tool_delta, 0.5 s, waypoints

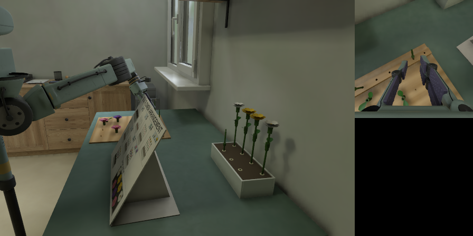R -135 321 1181, 54 82 -18, -32 0 -95, 30. Base. Camera 465, 1 31 95, 100 -2 0

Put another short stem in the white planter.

R493498504501500500500 B500500500
